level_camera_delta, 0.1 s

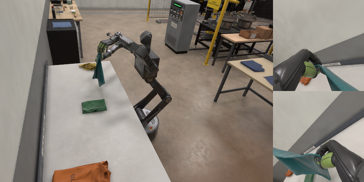R -323 916 1793, 15 12 -98, -99 -1 -15, 0, tips 15 44 122, 22 59 125, 4 58 124, -13 54 122, -28 56 109. L -266 675 1505, -43 82 -37, 50 56 66, 0, tips 15 -42 123, 21 -58 125, 4 -57 125, -12 -52 122, -27 -54 109. Base. Camera 2001, 5 58 81, 100 -8 0

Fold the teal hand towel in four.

R491486523506483501500t502515493i499489496m500496498l500500500 L502521501500512499499t503483492i499512495m500507497r500500500l500500500 B500500500
